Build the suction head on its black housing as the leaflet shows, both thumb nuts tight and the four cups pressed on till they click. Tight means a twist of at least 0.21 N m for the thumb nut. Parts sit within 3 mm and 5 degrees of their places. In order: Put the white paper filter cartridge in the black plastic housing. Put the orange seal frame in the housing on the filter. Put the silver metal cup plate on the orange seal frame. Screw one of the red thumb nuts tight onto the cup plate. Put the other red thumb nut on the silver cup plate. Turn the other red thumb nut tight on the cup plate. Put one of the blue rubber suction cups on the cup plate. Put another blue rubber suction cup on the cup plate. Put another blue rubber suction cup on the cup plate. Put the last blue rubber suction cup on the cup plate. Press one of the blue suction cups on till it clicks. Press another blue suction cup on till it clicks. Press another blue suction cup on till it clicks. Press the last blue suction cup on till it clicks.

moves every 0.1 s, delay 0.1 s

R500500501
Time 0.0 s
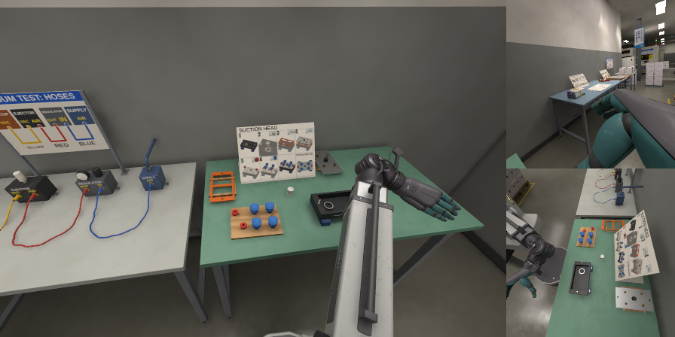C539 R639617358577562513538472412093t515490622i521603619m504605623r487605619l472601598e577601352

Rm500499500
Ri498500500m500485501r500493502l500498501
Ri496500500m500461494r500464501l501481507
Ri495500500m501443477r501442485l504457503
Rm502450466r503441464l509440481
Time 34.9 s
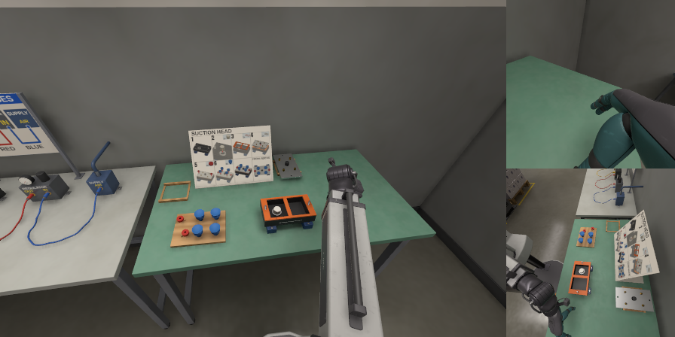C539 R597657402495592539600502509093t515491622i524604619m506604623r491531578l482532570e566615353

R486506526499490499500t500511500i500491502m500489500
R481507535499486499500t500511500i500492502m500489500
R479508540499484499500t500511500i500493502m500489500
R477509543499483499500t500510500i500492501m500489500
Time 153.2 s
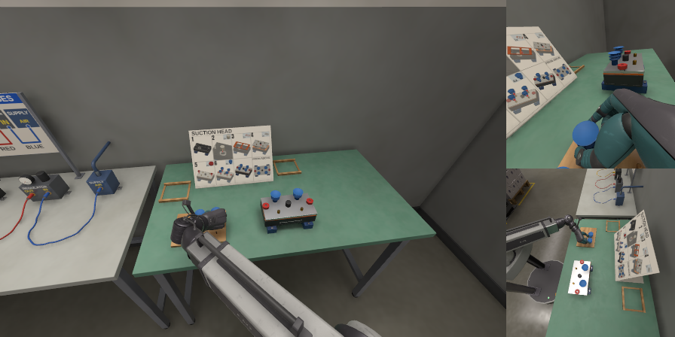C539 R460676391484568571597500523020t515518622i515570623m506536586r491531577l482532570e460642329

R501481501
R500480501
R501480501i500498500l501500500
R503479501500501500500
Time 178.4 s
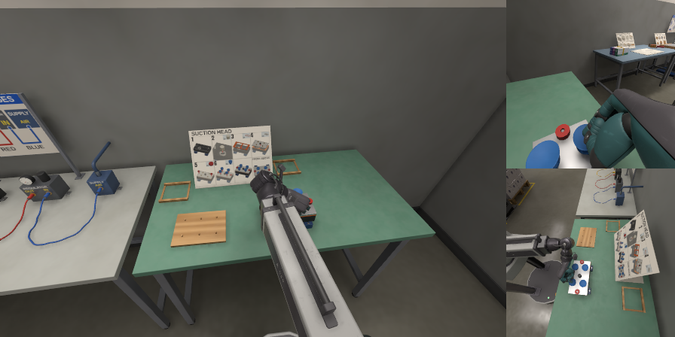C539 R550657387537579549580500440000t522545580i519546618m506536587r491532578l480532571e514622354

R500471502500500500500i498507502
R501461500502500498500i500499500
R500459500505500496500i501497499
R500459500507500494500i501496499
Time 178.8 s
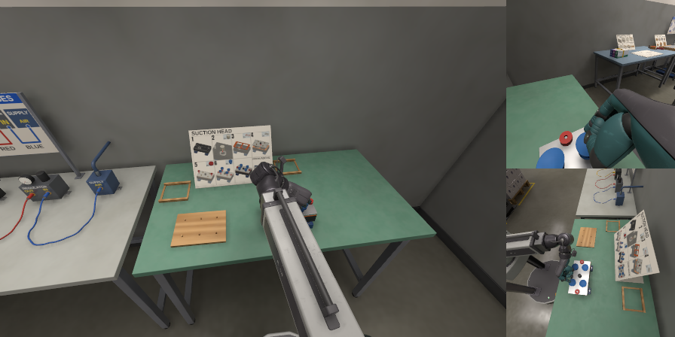C539 R550647387537579549580500440000t522545580i517554620m506536587r491532578l480532571e514613353

R500461500509500493500
R500467501509500493500
R500476501507500495500
R501486501505500497500
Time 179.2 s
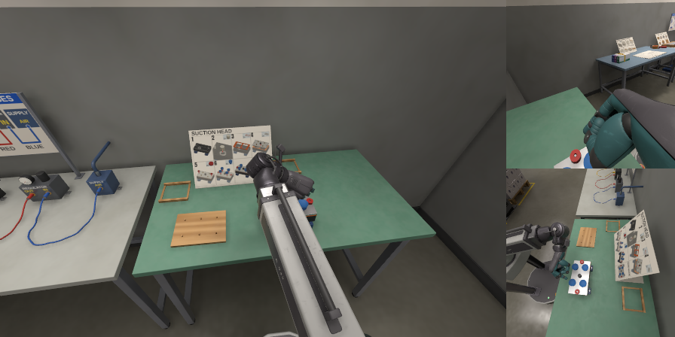C539 R550630387543569557580500440000t522545580i518550619m506536587r491532578l480532571e512604349

R501494501
hold
hold
hold
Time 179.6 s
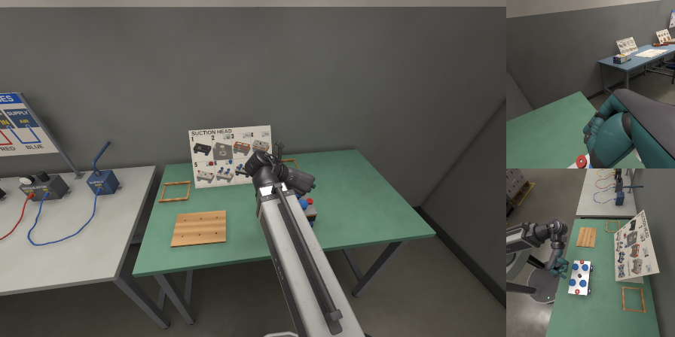C539 R550626387545566560580500440000t522545580i518550619m506536587r491532578l480532571e511602348

hold
Rt499500500
Rt499500506i499508502m500502503r500500501
Rt497491525i499525504m499512518r499504514l500501505
Rt495466540i501542502m498539534r497521535l497512523
Rt494449533i503540498m498560530r497556540l492539534
Rt497457516i504528496m499549517r498560526l493562521
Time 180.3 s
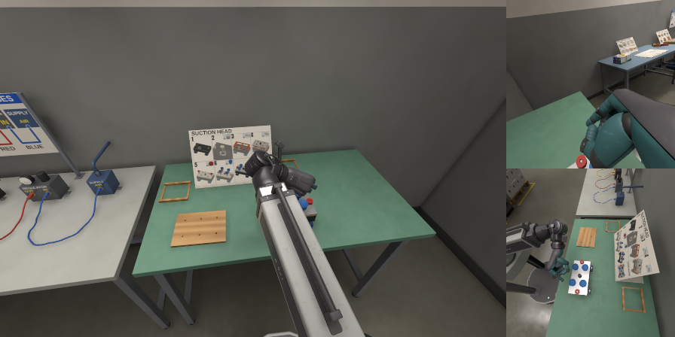C539 R550626387545566560580500440012t519536606i517575624m505550607r490537596l479534580e511602348

Rt499474502m500531502r500545507l495555503
Rm500513499r500525497l499528495
Rl500509497
Ri500501500l500503499
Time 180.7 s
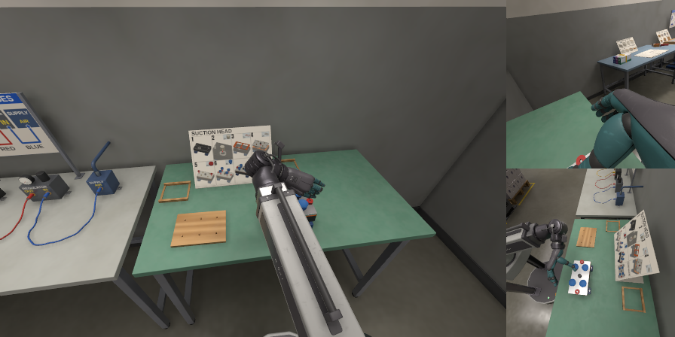C539 R550626387545566560580500440093t516491622i521603619m504603623r488600621l472597600e511602348

Rl499503498
hold
hold
hold
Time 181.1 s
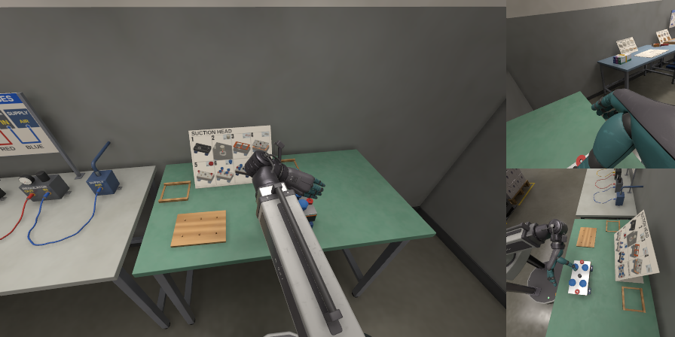C539 R550626387545566560580500440093t515490622i521603619m504605623r488605620l472601599e511602348

hold
hold
hold
hold
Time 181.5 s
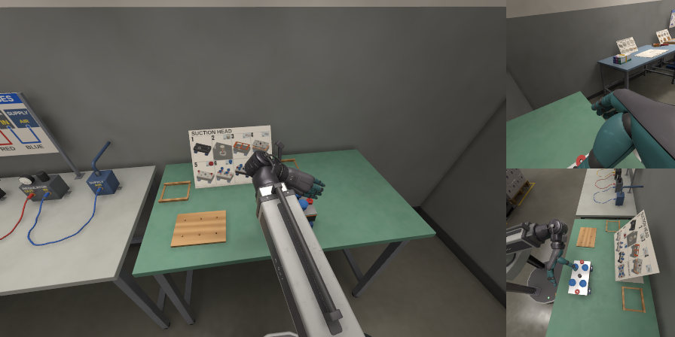C539 R550626387545566560580500440093t515490622i521603619m504605623r488605620l471601599e511602348

done
